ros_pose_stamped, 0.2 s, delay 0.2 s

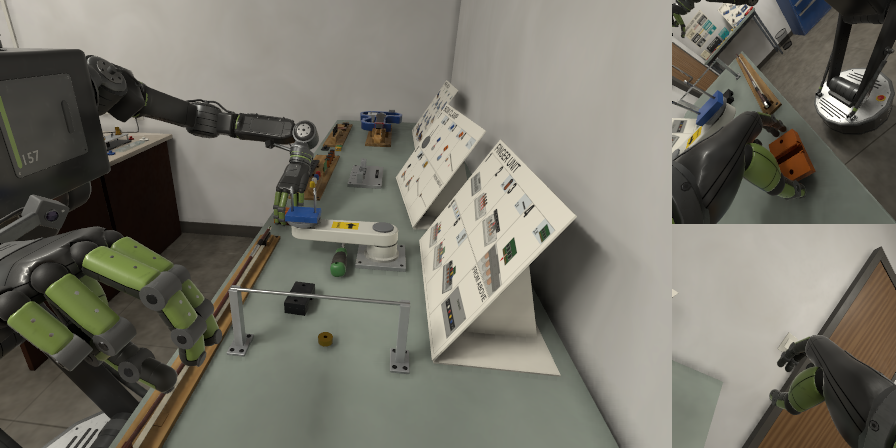R 544 -428 279, 76 -9 -64, 63 -10 77, 36, tips 15 21 124, 24 72 125, 6 73 125, -10 40 66, -21 39 60. L 405 395 20, -1 0 -100, 16 99 0, 86, tips 15 4 124, 24 -97 125, 6 -97 126, -10 -40 66, -21 -39 60. Base. Camera 673 -617 470, -12 90 -42, 99 14 1
right_pose: {position: {x: 0.5436, y: -0.4279, z: 0.2791}, orientation: {x: 0.685, y: 0.592, z: 0.285, w: 0.314}}
right_gripper: {position: 0.0362}
right_thumb: {thumb_x: 0.0152, thumb_y: 0.0214, thumb_z: 0.1245}
right_index: {index_x: 0.0238, index_y: 0.0725, index_z: 0.1254}
right_middle: {middle_x: 0.0060, middle_y: 0.0727, middle_z: 0.1249}
right_ring: {ring_x: -0.0100, ring_y: 0.0402, ring_z: 0.0663}
right_little: {little_x: -0.0208, little_y: 0.0389, little_z: 0.0598}
left_pose: {position: {x: 0.4052, y: 0.3946, z: 0.0196}, orientation: {x: -0.081, y: -0.997, z: 0.002, w: 0.004}}
left_gripper: {position: 0.0860}
left_thumb: {thumb_x: 0.0152, thumb_y: 0.0037, thumb_z: 0.1244}
left_index: {index_x: 0.0239, index_y: -0.0974, index_z: 0.1254}
left_middle: {middle_x: 0.0059, middle_y: -0.0972, middle_z: 0.1256}
left_ring: {ring_x: -0.0099, ring_y: -0.0401, ring_z: 0.0657}
left_little: {little_x: -0.0215, little_y: -0.0388, little_z: 0.0597}
base: {forward: 0.0000, left: 0.0000, turn_left: 0.000}

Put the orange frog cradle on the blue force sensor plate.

right_pose: {position: {x: 0.5434, y: -0.4279, z: 0.2791}, orientation: {x: 0.685, y: 0.592, z: 0.285, w: 0.314}}
right_gripper: {position: 0.0359}
right_thumb: {thumb_x: 0.0153, thumb_y: 0.0216, thumb_z: 0.1250}
right_index: {index_x: 0.0238, index_y: 0.0727, index_z: 0.1253}
right_middle: {middle_x: 0.0060, middle_y: 0.0728, middle_z: 0.1249}
right_ring: {ring_x: -0.0101, ring_y: 0.0410, ring_z: 0.0659}
right_little: {little_x: -0.0210, little_y: 0.0390, little_z: 0.0600}
left_pose: {position: {x: 0.4066, y: 0.3947, z: 0.0172}, orientation: {x: -0.081, y: -0.997, z: 0.001, w: 0.003}}
left_gripper: {position: 0.0799}
left_thumb: {thumb_x: 0.0152, thumb_y: -0.0003, thumb_z: 0.1249}
left_index: {index_x: 0.0239, index_y: -0.0944, index_z: 0.1259}
left_middle: {middle_x: 0.0059, middle_y: -0.0947, middle_z: 0.1256}
left_ring: {ring_x: -0.0099, ring_y: -0.0400, ring_z: 0.0653}
left_little: {little_x: -0.0216, little_y: -0.0388, little_z: 0.0594}
base: {forward: 0.0000, left: 0.0001, turn_left: 0.000}
